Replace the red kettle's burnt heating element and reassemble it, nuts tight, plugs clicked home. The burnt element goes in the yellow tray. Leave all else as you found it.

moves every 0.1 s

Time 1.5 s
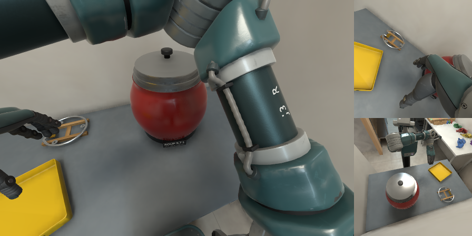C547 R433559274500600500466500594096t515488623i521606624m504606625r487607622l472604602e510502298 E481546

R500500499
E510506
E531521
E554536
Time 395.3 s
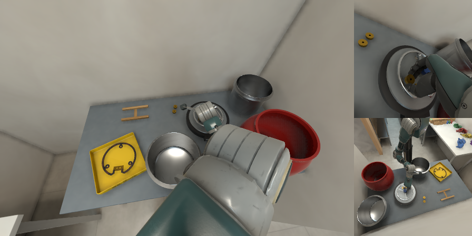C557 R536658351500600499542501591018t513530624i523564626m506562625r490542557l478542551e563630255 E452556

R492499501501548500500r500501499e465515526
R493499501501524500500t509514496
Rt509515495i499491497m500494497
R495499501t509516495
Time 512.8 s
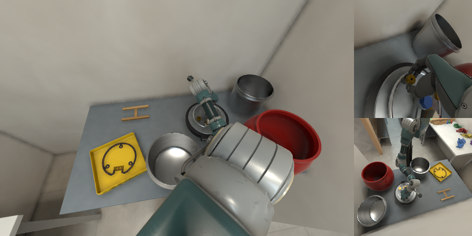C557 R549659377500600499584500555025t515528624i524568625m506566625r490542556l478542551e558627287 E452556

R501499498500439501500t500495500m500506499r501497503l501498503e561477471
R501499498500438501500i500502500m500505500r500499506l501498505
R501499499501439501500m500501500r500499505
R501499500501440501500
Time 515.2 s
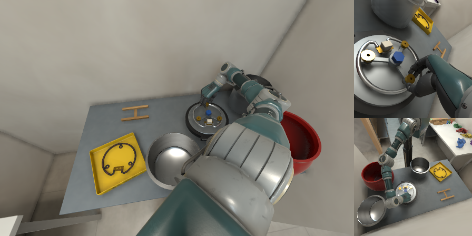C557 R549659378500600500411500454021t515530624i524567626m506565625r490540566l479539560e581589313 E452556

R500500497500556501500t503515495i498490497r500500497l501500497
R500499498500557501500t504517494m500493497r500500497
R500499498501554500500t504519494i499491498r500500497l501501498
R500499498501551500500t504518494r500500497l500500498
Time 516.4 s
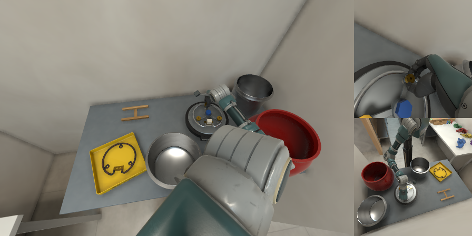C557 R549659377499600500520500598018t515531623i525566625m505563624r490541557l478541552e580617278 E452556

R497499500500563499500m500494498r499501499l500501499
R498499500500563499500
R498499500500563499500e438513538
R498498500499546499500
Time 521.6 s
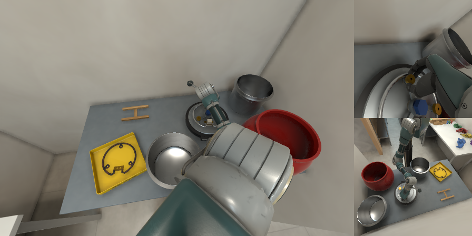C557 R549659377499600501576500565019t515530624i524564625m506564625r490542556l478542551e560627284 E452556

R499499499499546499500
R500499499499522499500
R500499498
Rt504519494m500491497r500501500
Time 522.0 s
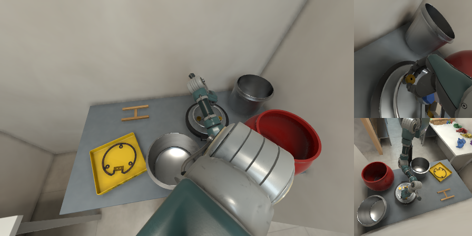C557 R549659377500600501596500528019t514530624i524564625m506565625r490542556l478542551e549628291 E452556

Rt503512497i498493498m500494498
R500499499500499500500t501506499i499497499m500497499
R500499499500498500500t499500500i501500500m500500499r500499500
R500499499500492500500t499499500i500501500m500501500
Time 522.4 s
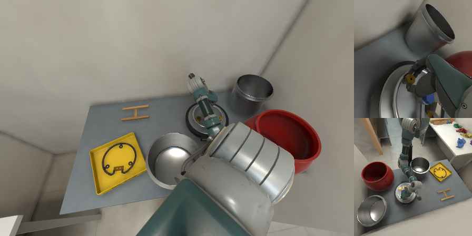C557 R549659377500600500595500530021t515529624i524565626m506566625r490542556l478542551e550628292 E452556

R500499499500484500500t500499500i500501500m500501500
R500499499500468500500t500498500i500502500m500502500
R501500499500451500500t500496500i500504500m500504500e549490474
R501500498500441500500t500494500i500505500m500505500r500500503l501498502
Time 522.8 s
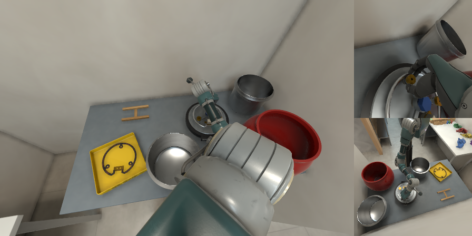C557 R549659377500600500575500566027t515527624i525568626m506568625r490542556l478542551e561627285 E452556

R501500498500437501500t500496500m500503500r500499503l501498505
R500499499500438501500i499501500r500499507l500499504e560461484
R501498500501439501500l500499503
R501498500501444501500r500500503l500500503
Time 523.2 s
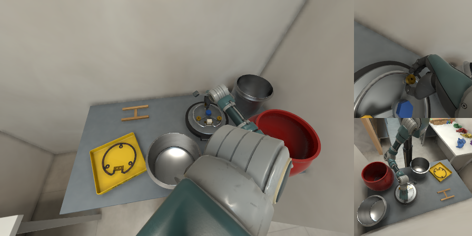C557 R549659377501600499498501600034t514523624i524571626m506571625r490540563l478540555e585613278 E452556

R500499500501449501500r500500502
R499499500501454501500r500500502l500500503e523460521
R500499500500456501500r500500502
R500498500500457501500r500500502e500486525
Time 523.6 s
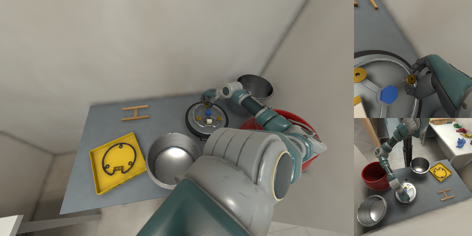C557 R549659377501600500436501577034t514523624i523571626m506571625r490540565l478539559e595596285 E452556

R500498501500456500500l501500501
R499499500500451500500
R499499500500444500500
R498499500500442501500
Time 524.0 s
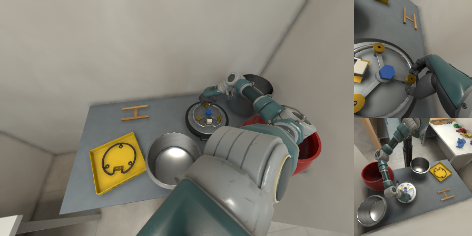C557 R549659377501600500402501519034t514523624i523571626m506571625r490540566l479539560e590593299 E452556

R499498500501444501500
R500497500501446500500t501505500i500494500m500495500
R501497499500448499500
R500497499500453499500t500505500i500494500m500495500
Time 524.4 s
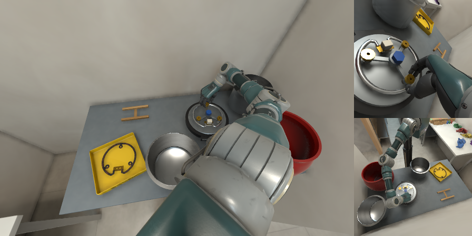C557 R549659378500600501416500445026t515526624i524567626m506568625r490540566l479539560e577589317 E452556

R500498498500471499500t500504500i500499500m500495500
R500499497500491500500t500504500
R502500497500508500500t500503499i500495498m500499499r500500499
R501500497500519500500t501510497i499490498m500497498r500500497l500500498
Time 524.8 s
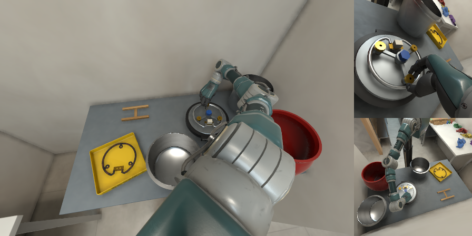C557 R549659378499600500430500429021t515530624i524567626m506564625r490540566l479539560e573589321 E452556

R500500497500532499500t502517494i498487496m500493496
R500500497500543500500t503518494m500492497r500500497l501500497
R500500497500551500500t504519494i498487496m500491497r500500497
R500500497500556500500t505519494m500492498r500500497l501501498
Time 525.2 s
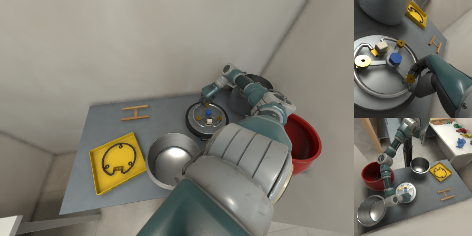C557 R549659377500600500403500476018t513531624i524565625m506563624r490540562l479539556e584590310 E452556

R500500497500558500500r500500497l500500498
R500500497501556501500i498489497r500500497l500500498e525506455
R500500497501553501500
R499500497501549500500t507520493r500501497l500501498e512507467
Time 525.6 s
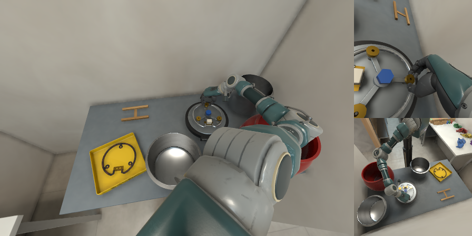C557 R549659378500600500414501550018t513531624i524564626m506562625r490540559l479540554e594592292 E452556

R499501497500547500500e498527467
R498501498500546501500e488538470
R498501498500547501500r500501499l500501498
R498501498501548500500e473541482
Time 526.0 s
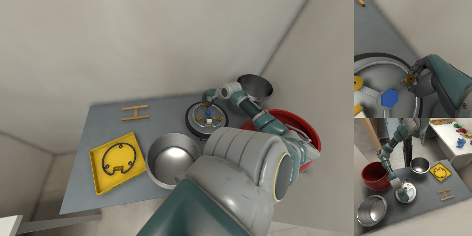C557 R549659378500600499461500592018t514531624i524565626m506562625r490541557l478541552e592603281 E452556

R497501498500552499500
R497500499500558500500i498487496r499501499
R497500499500562500500
R497500500501564499500
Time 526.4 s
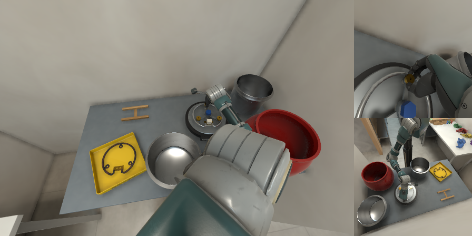C557 R549659377499600500527501596018t515531624i524565626m506562625r490542556l478541551e574621279 E452556

R497500500500564499500
R497500500500564500500
R497499500500550500500e452505532
R497499500500527499500
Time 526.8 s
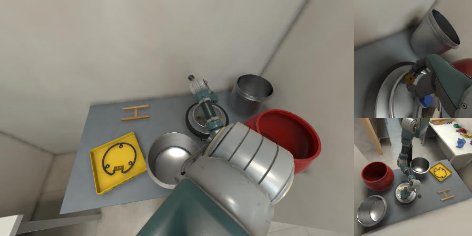C557 R549659377499600500593501536018t514531624i524565626m506562625r490542556l478541551e551629290 E452556

hold
hold
R499499500501499500500t505515496i499491498m500495498
R500499499501497500500t501505499i500497499m500498499
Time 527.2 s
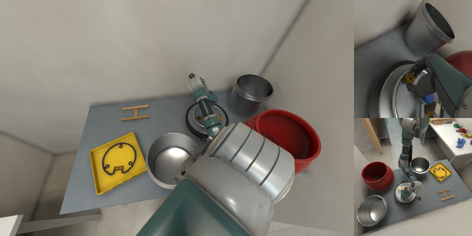C557 R549659377500600500596500529018t514531624i524565626m506562625r490542556l478541551e549629292 E452556

R500500499500490500500t500499500i500501500m500501500
R500500500500480500500t500499500m500501500
R500500500500462500500t500498500i499501500m500502500
R500500499500447501500t500498500i500502500m500502500e553488471
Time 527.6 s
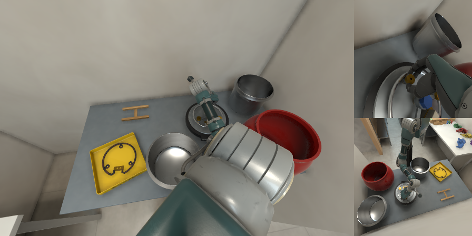C557 R549659377500600499584500555023t514528624i524567626m506564625r490542556l478541551e557628287 E452556

R500499498500439501500t500495500i500505500m500506500r500499501l500499501
R500499498501438501500t500495500i500505499m500507500r501497503l501498503
R500499499501439501500i500503499m500506500r500499506l500499504e560460487
R501499500501440501500m500502500r500499505
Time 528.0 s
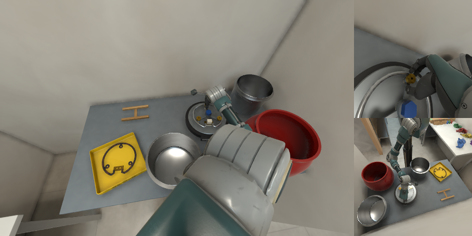C557 R549659377500600499513501599034t514523624i523572625m506571625r490540559l478540553e580617278 E452556

R501499500501446501500i500499500l501499505
R501498500501452501500r500500502l501499504
R500498500500455501500r500500502l501499504e518464522
R500498501500456500500r500500502
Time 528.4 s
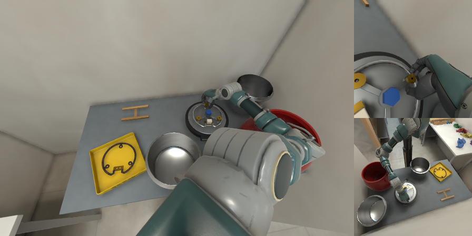C557 R549659377500600500444500583034t514523624i523571625m506572625r490540563l479539558e595598283 E452556

R500499501500456500500r500500502l500500501
R500499500500453500500r500500502
R499499500500447501500
R498499500500443501500
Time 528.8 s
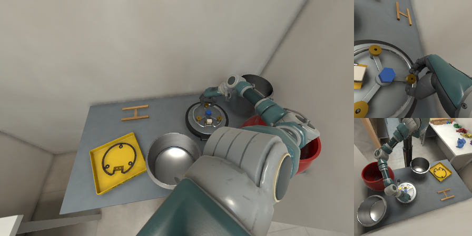C557 R549660377501600500405501531034t514523624i523571625m506572625r490540566l479539560e592594296 E452556

R498498500500443501500
R499498500500445500500t501501500i500499500m500499500
R500497499500446500500t501504500i500496500m500493500
R501498499500447499500m500496500
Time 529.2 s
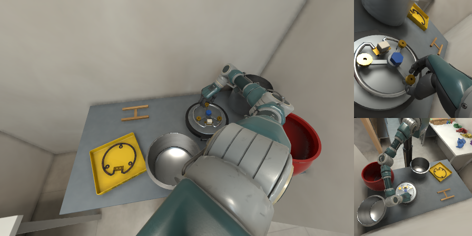C557 R549660377500600500411500455031t515524624i523570625m506569625r490540566l479539560e579590314 E452556

R500498498500459499500t500503500i500496500m500496500
R500498498t500503500i500498500m500501500
R501499497500500500500i500501500
R501499497500513500500t500503500i500501500
